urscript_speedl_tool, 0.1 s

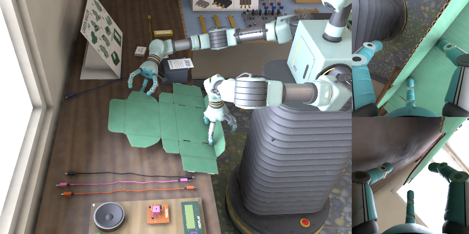R -126 1030 1241, -33 39 -86, 9 -89 -44, 80, tips 0 -48 147, 42 24 146, -41 24 147. L 208 1075 1055, 13 99 1, -42 7 -90, 119, tips 0 68 146, 58 -34 147, -58 -34 146. Base. Camera 1892, 2 69 72, 100 -3 0

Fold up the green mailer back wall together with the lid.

speedl(in_tool([0.031, 0.020, 0.039, 0.00, 0.00, 0.00]), a=5) # right
rq_move(111) # right
set_thumb([0.000, 0.000, 0.000]) # right
set_index([0.000, 0.000, 0.000]) # right
set_middle([0.000, 0.000, 0.000]) # right
speedl(in_tool([0.000, 0.000, 0.000, 0.00, 0.00, 0.00]), a=5) # left
rq_move(37) # left
set_thumb([0.000, 0.000, 0.000]) # left
set_index([0.000, 0.000, 0.000]) # left
set_middle([0.000, 0.000, 0.000]) # left
set_base([0.000, 0.000, 0.00])
